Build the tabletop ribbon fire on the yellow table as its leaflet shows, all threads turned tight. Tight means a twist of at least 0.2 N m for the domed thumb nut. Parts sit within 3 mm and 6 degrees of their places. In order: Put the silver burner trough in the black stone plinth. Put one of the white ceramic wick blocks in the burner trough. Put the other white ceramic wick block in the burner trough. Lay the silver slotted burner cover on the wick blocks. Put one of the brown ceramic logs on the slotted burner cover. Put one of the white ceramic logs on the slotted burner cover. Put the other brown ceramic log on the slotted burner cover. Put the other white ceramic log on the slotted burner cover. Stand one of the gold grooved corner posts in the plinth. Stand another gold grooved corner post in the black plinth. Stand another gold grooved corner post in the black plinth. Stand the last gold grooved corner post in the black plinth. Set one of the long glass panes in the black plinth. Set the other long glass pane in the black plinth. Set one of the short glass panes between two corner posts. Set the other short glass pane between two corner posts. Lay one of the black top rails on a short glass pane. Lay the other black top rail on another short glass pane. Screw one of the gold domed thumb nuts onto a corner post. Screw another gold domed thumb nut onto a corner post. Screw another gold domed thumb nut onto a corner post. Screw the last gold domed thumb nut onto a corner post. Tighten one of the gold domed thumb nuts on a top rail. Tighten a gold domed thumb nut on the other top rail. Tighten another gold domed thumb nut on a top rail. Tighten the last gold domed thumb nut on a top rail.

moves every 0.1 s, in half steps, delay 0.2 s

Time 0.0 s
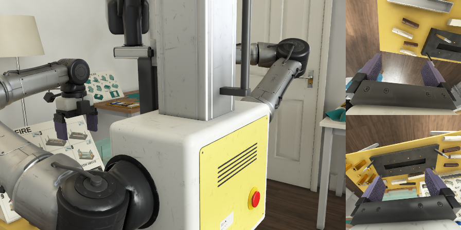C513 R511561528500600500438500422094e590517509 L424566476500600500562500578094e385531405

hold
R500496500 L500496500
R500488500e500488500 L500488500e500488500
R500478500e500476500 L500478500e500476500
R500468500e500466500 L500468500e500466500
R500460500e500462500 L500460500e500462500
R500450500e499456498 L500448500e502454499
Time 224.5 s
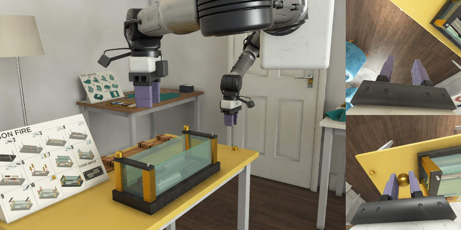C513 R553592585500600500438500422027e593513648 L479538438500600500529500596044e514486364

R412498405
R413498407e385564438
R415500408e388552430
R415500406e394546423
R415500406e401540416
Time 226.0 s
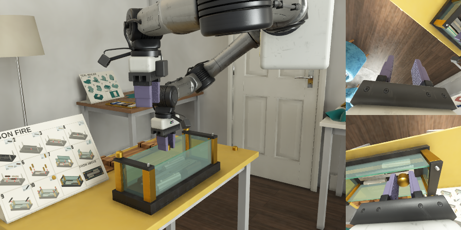C513 R483592508501600500438501422027e521540580 L479537438500600500529500596044e514486364

R456516451
R477514477
R491506495
hold
hold
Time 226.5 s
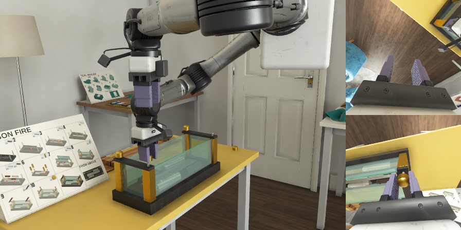C513 R473595497500600500438500422027e517539565 L479538438500600500529500596044e514486364

hold
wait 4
R500502500
R498506501
R498510501
R498510501
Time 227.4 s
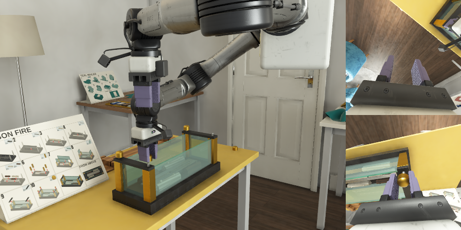C513 R472596497500600500438500422027e518539565 L479537438500600500529500596044e514486364

R500510500
R500510500
R500510500
R500506500e497496499
hold
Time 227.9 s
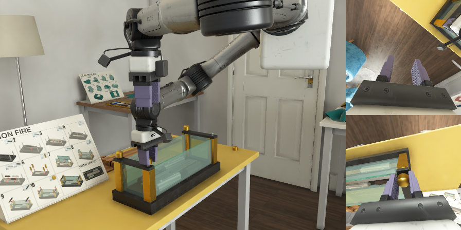C513 R472598497500600500438500422027e518540564 L479537438500600500529500596044e514486364

hold
hold
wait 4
R501500502502500499514
hold
hold
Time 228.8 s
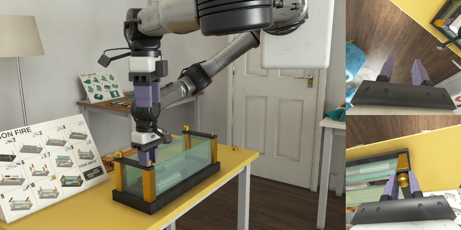C513 R472599497500600500438500422027e518539564 L479537438500600500529500596044e514486364

hold
hold
hold
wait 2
R502474506 L500520500
R511450517500500500506 L500542500
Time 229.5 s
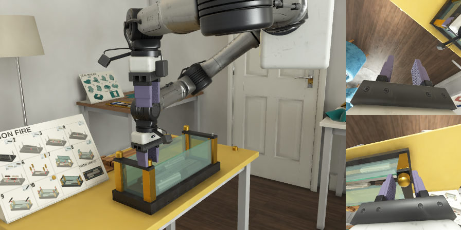C513 R473598498500600501438501422041e518539564 L479538438500600500529500596044e514486364

R529442544 L500566500
R547446571 L500582500
R562462589500500500500 L501590502
R567478598 L499586503
R571492602 L500570500
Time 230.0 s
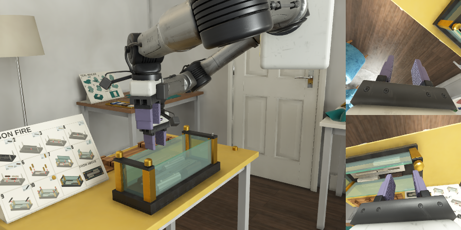C513 R484585514500600500438500422047e521538583 L478558438500600500529500596044e513491365

R572502604 L502550499
R572508604e566496605 L500526500
R571512602e571490602 L500508500
R571514602e580486597
R573514601e586482592
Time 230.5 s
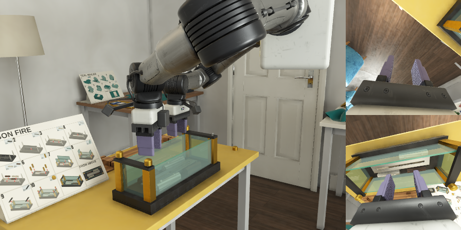C513 R501585538499600500438500422047e538538611 L478567438500600501529500596044e511495367

R571514600e591474587
R571514602e596466583
R571514600
R571514600
R571514600
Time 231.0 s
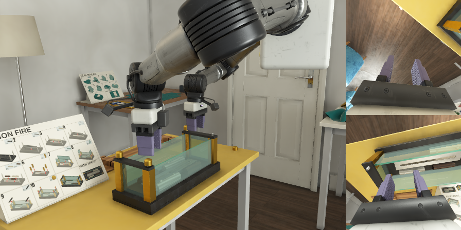C513 R523590568500600500438500422047e563531634 L479567438500600501529499596044e511495367

R571514600
R571514600
R569514601
R569514601
R571514600
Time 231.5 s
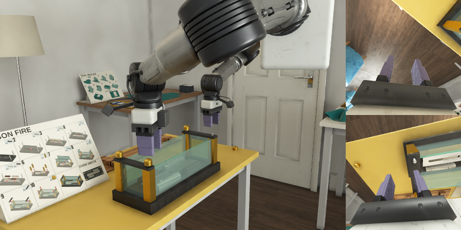C513 R540593593500600500438500422047e591514647 L479567438500600501529500596044e511495367

R571518600
R569522601
R567528598
R566536596
R564550590
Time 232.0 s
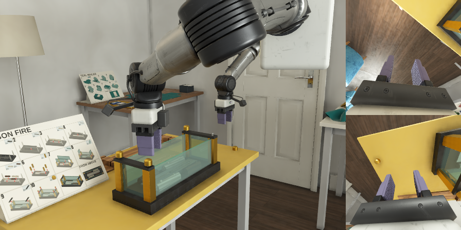C513 R561600623500600500438500422047e610496650 L479567438500600501529500596044e511495367

R560562585
R549578570
R537588552
R521582528e472550496
R510564513
